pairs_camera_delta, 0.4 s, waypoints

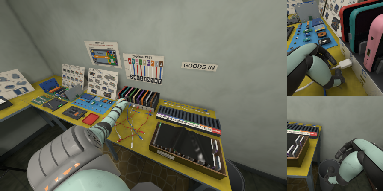R 471 360 237, -37 41 83, 71 -45 54, 14, tips 14 21 91, 14 58 91, 6 37 62. L -216 94 953, 23 32 92, 94 18 -30, 6, tips 14 -26 90, 15 -52 92, 5 -36 62. Base. Head 44 35. Camera 1463, -4 -80 -60

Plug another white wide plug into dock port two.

R: position x=+1 y=+1 z=+0 grip=+1 thumb thumb_x=+0 thumb_y=+0 thumb_z=+0 index index_x=+0 index_y=+0 index_z=+0 middle middle_x=+0 middle_y=+0 middle_z=+0 | L: position x=+2 y=-2 z=+3 rotation rx=-0.1 ry=-1.2 rz=-0.9 grip=-5 thumb thumb_x=+0 thumb_y=-3 thumb_z=+0 index index_x=+0 index_y=+3 index_z=+0 middle middle_x=+0 middle_y=+0 middle_z=+0 | base forward=+0 left=+0 turn_left=+0.0
